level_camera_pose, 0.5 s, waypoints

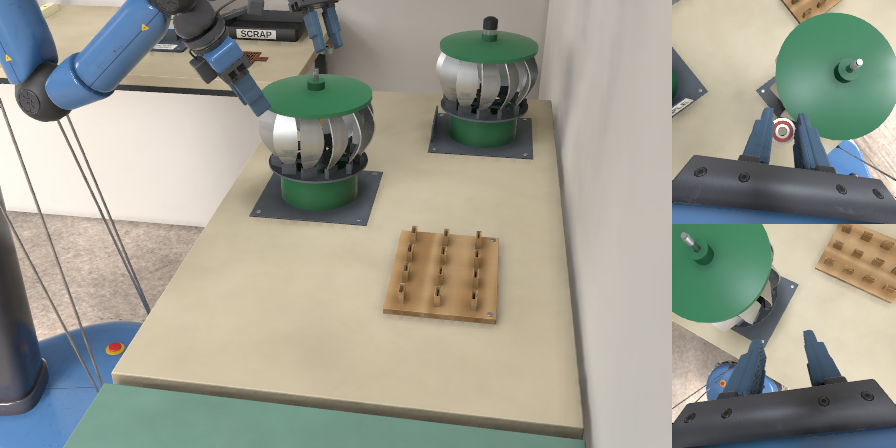R -140 491 1263, 45 86 23, 45 0 -89, 46. L -22 489 1547, 26 87 -43, -85 0 -52, 27. Base. Camera 750, -1 50 87, 100 1 0
R465623566545586523545500411046 L494622637526587457415500448027 B500500500

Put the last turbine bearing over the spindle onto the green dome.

L491614609526587457415500448000
